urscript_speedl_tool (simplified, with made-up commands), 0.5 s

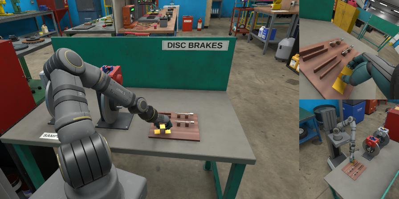R 44 569 716, -1 94 34, 100 0 2, 20, tips 13 25 104, 18 57 105, 4 57 105. Base. Camera 1350, -2 50 87, 100 3 0

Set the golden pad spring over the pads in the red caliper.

speedl(in_tool([0.080, -0.016, -0.165, 0.13, 0.04, -0.49]), a=5)
rq_move(239)
set_thumb([0.000, 0.000, 0.000])
set_index([0.000, 0.000, 0.000])
set_middle([0.000, 0.000, 0.000])
set_base([0.000, 0.000, 0.000])
